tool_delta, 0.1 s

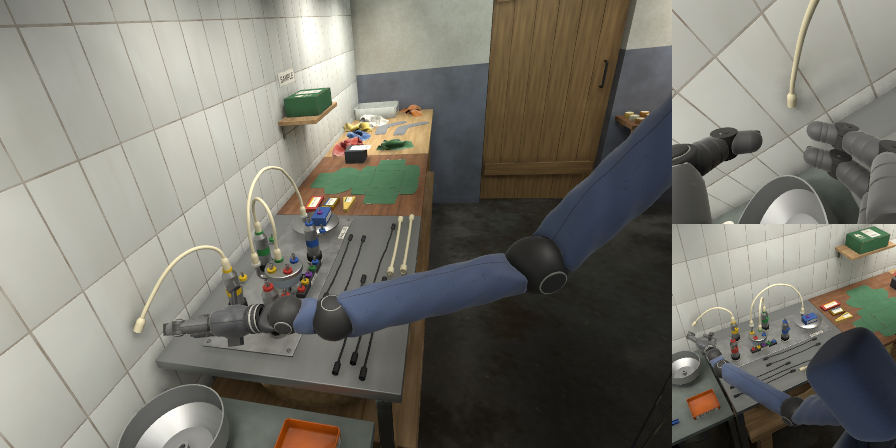R -411 552 622, -96 20 18, 27 64 72, 45, tips 0 -34 159, 15 33 160, -15 33 160. Base. Camera 701, -5 47 88, 99 12 0

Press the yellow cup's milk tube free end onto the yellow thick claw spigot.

R498505507500499500500t500500500i500500500m500500500 B528480500
